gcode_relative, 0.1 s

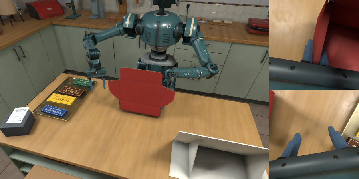R 543 -285 111, 24 10 -97, 56 -83 5, 67. L 535 116 40, 41 0 -91, 2 -100 0, 9. Base. Camera 1299 158 778, -75 -21 -63, -27 96 0

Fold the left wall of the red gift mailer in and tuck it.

T1 G91 G1 X3.2 Y-25.1 Z-7.2 A-1.0 B1.1 C3.8 S66.7
T2 G91 G1 X0.0 Y0.0 Z0.0 A0.0 B0.0 C0.0 S0.0
